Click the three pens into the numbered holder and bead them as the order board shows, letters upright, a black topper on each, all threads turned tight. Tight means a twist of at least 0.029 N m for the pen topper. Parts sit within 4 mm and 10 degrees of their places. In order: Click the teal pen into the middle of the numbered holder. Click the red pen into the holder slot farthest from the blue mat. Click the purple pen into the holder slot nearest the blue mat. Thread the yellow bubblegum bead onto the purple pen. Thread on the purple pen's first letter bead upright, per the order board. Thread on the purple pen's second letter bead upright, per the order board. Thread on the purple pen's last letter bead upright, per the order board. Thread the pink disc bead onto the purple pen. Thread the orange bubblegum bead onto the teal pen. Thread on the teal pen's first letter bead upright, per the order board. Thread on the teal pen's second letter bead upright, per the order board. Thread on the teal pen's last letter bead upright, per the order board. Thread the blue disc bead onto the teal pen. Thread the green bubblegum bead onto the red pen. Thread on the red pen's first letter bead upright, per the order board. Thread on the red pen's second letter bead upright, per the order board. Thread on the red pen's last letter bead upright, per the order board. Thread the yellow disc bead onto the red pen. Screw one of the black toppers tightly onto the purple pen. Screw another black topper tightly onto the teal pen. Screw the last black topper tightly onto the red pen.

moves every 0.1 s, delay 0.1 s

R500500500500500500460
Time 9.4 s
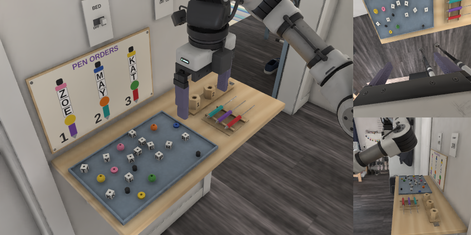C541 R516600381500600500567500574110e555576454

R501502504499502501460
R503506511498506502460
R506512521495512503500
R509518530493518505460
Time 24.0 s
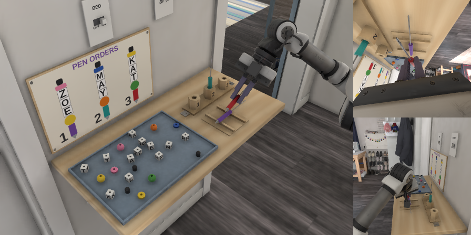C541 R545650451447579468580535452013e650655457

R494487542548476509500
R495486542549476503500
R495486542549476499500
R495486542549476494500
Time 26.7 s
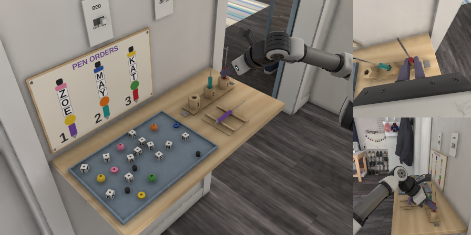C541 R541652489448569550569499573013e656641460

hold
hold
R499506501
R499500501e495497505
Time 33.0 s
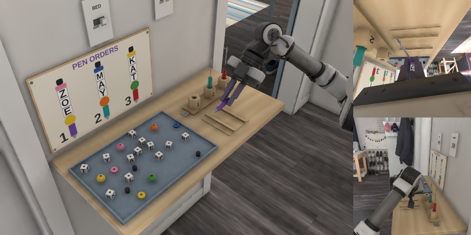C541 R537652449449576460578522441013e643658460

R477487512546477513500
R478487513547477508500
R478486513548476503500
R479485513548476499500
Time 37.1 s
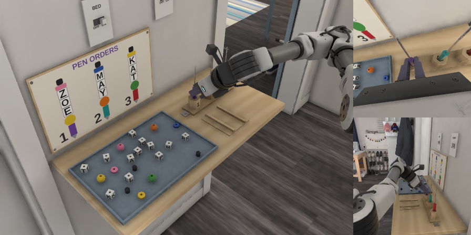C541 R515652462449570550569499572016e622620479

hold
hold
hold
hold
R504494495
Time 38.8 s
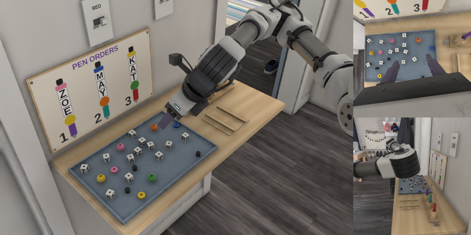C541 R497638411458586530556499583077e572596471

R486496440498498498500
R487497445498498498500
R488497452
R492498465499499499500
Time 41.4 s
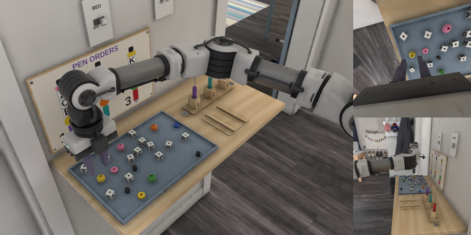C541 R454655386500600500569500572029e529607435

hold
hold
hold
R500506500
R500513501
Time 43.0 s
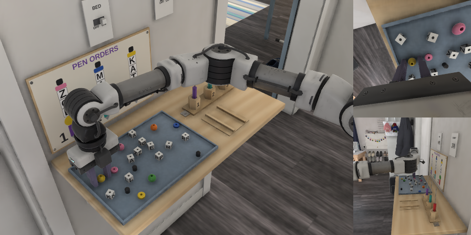C541 R454666386500600501569500572029e529612436

hold
hold
hold
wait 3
R501491501
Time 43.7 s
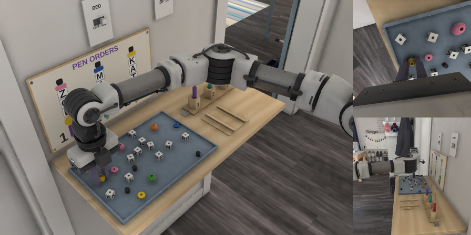C541 R454666386500600501569500572018e529612436

R503482503
R510475512
R519473523
R528473534500499500500
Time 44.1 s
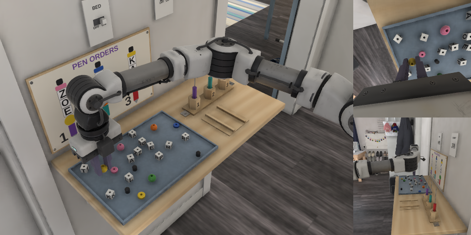C541 R458658389500600501569500573018e531609438

R533476541
R535478544500499499500e535496537
R536479545500498499500e540486535
R537479545e545478533
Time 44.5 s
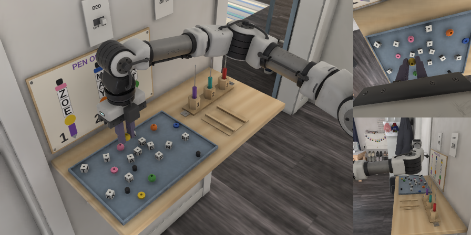C541 R472647407499600500568500574018e544604454

R537478544500499499500e544481528
R536479544e544484524
R536480544500499499500e549478521
R537479545500498499500e547481517
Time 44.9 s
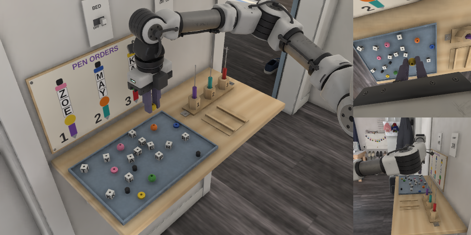C541 R488638427499600501566500575018e564596467

R536479545e546490515
R536480544499499499500e546495513
R536480543e548483507
R533482540500499500500e544481503
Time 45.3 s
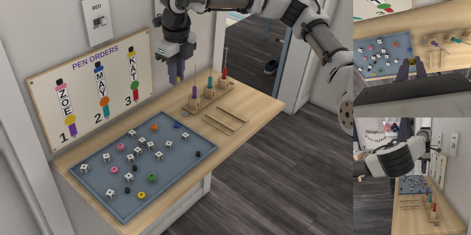C541 R504629446500600500565500576018e584591474

R528485535
R520490526500499499500
R513494516
R506496507
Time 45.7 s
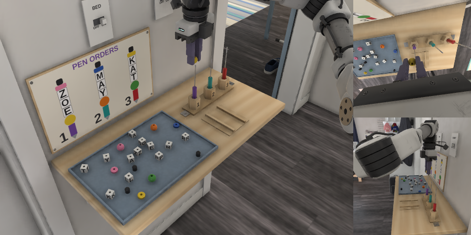C541 R515623460500600500564500577018e600586475

R502499502501500500500
R500500501
hold
hold
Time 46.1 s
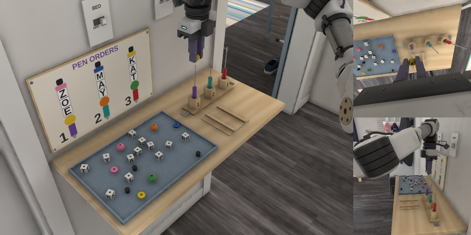C541 R516622461500600500564499577018e602585475

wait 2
R500506499
R499511499
R499513500
R500515500
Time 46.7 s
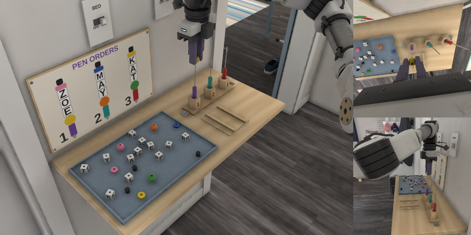C541 R516625461500600501564499577018e602587476

R500521500
R500527500
R500532500
R500532500
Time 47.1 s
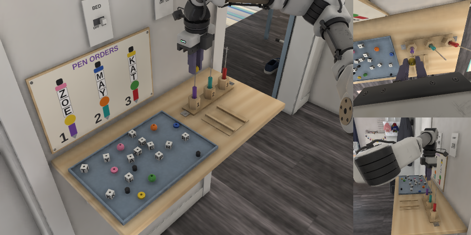C541 R515634461501600500564499577018e602591477

R500526500
R500519500
R500510500
hold
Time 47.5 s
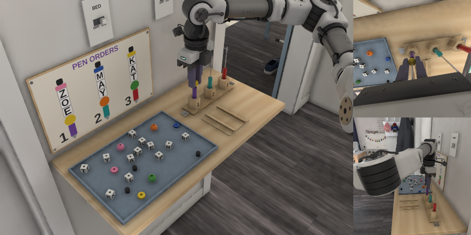C541 R515645461500600500564499577018e603597478

hold
R500500500500500500511
hold
hold
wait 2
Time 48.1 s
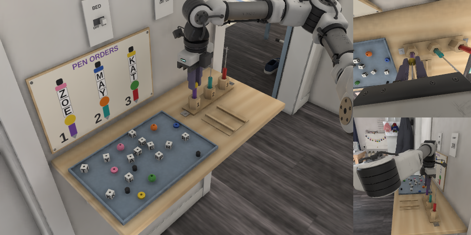C541 R515646461500600500564499577024e603597478

hold
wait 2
R500490500
R500479500
R500465500
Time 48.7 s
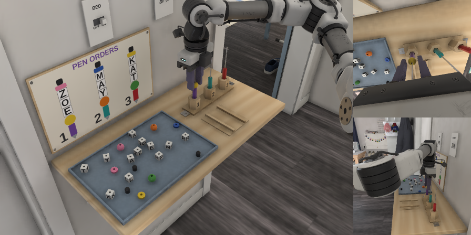C541 R515645461500600500564499577029e603596478

R500455500
R498452497500501500500
R495457493500502500500
R488476484500504500500
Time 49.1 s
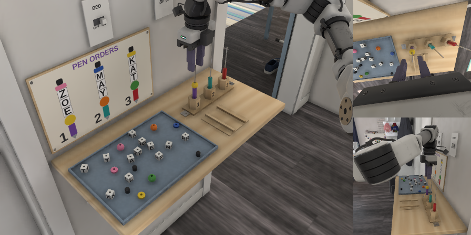C541 R515627460500600500564500577029e601588476

R481497473500507500500
R475516464500509500500
R472528459500511500500
R471535458500512500500
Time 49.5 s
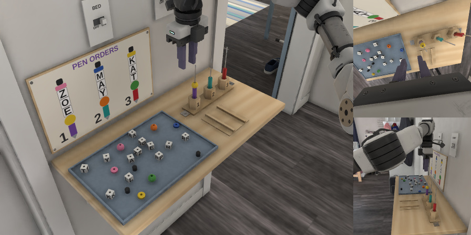C541 R508623449500600501571500570029e592583474

R471537458500512500500
R471537458500512500500
R471537459500511501500
R474534462499510501500
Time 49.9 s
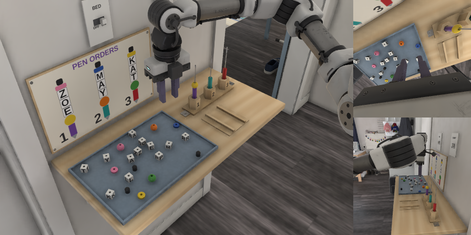C541 R495639431501600501583499556029e575587470

R478530467499509501500
R484522476500507501500
R489514485500504501500
R495506493500502500500
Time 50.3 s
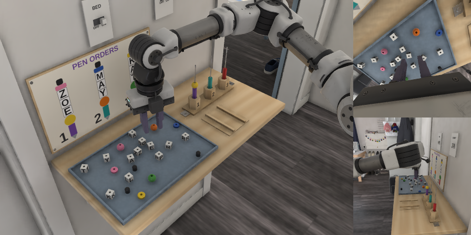C541 R485652417500600500590500544029e561591464

hold
hold
hold
hold
hold
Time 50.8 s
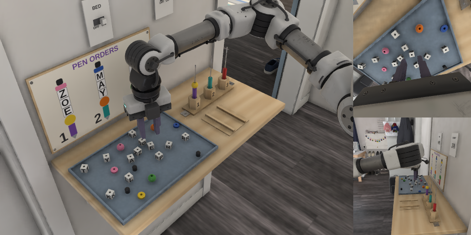C541 R484653415500600501590500543029e559592463

hold
R500507500500501500500
R500514500
R500519500500501500500
R500521500
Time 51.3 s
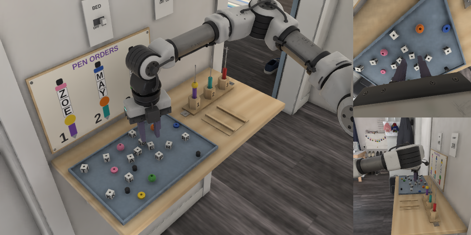C541 R484657415500600501591500542029e559593464

R500518500
R500513499
hold
R500502500
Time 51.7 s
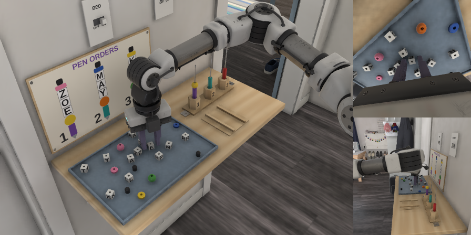C541 R484664415500600501591500542029e558597464

hold
R500500500500500500470
R500500500
hold
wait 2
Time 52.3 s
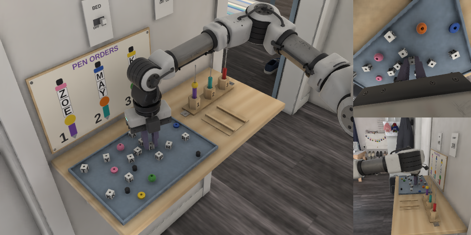C541 R484664415500600501591500542015e558597464

hold
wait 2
R500490501
R502480503
R508469512500497500500
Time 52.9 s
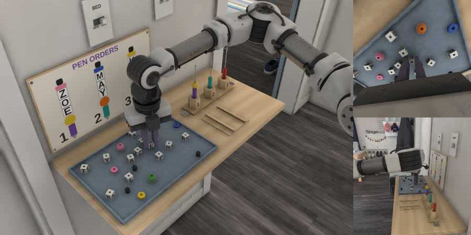C541 R484662415500600501591500542015e559596464

R515462522500493500500
R522459531500490500500
R526459538500488500500
R529462542500488499500
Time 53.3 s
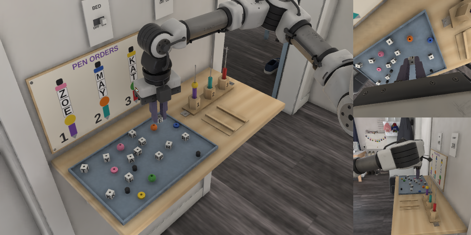C541 R491645426499600501586500552015e568589468

R530464543500488499500
R531467545500487499500
R531470546500487499500
R529475543500489500500e536494504
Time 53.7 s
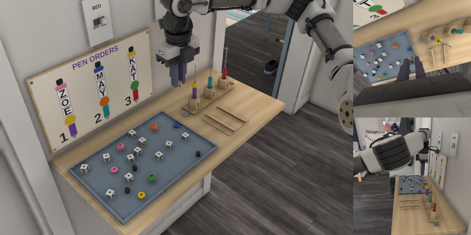C541 R505630445500600500574500567015e587585473

R526480537500490500500
R520486528500493499500
R512492518500496499500
R505497508
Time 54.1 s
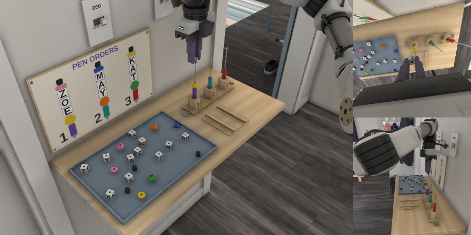C541 R515622460500600500565500576015e600584475

hold
hold
R500500500
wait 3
R500506500
R500513500500499500500
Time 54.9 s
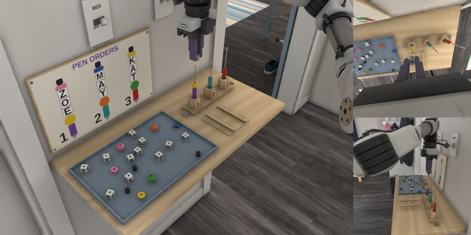C541 R516621461500600500564500577015e602584475

R500516500
R500517500
R500525500
R500532500
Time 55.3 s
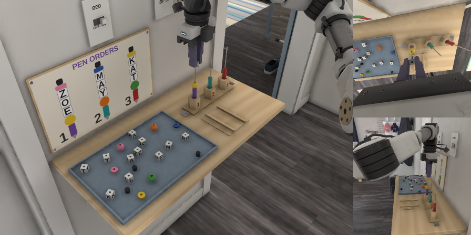C541 R516628461500600500563500577015e602587476

R500529500
R500521500
R500512499
hold
